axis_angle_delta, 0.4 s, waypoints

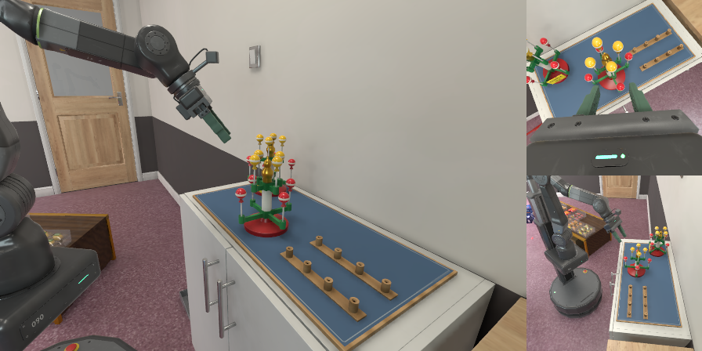R 521 164 267, 59 15 -79, 24 -97 -1, 50. Base. Camera 679 -455 378, -10 94 -32, 99 11 2

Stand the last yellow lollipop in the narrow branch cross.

position: -3.8 -1.3 2.9; rotation: -0.74 0.66 -0.11 0.5; gripper: 10.5
base: 0.0 0.0 0.0
